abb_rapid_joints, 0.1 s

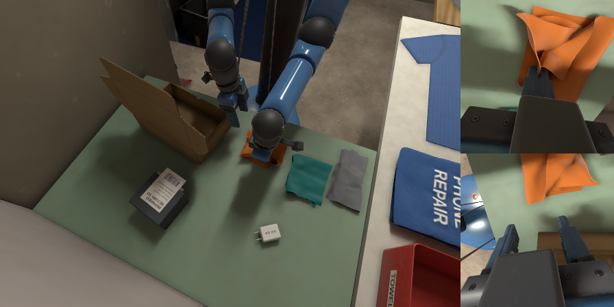R joints -28 25 82 13 -101 -61, 523 72 98, -1 24 -97, 100 4 0, 60. L joints -2 33 58 0 -99 -85, 595 194 31, -14 0 -99, -99 -4 14, 3. Torso joints 703. Base. Camera 944 262 702, -41 -23 -88, -44 90 -2
T_ROB_R: MoveAbsJ [-27.7,25.2,82.2,13.0,-101.0,-61.5], vmax, fine, tool0;
T_ROB_R: g_MoveTo 60.1;
T_ROB_L: MoveAbsJ [-2.3,32.9,58.4,0.4,-99.4,-85.2], vmax, fine, tool0;
T_ROB_L: g_MoveTo 2.7;
Set_torso [703.1];
Set_base [0.0,0.0,0.0];

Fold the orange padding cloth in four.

T_ROB_L: MoveAbsJ [-2.2,33.2,57.3,0.4,-98.5,-85.2], vmax, fine, tool0;
T_ROB_L: g_MoveTo 0.1;
Set_base [0.0,-0.2,0.0];
